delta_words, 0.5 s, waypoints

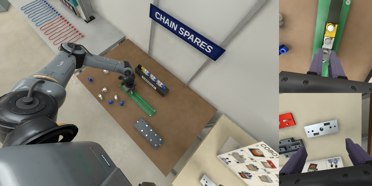R 464 734 -288, 0 100 0, -68 0 73, 94. L -74 872 362, 0 100 0, 71 0 70, 18. Base. Head 47 69. Camera 921, 0 93 36, 100 0 0

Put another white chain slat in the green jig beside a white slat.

R right 0 L left 3 away 2 tipaway 0 open 12 B500500500
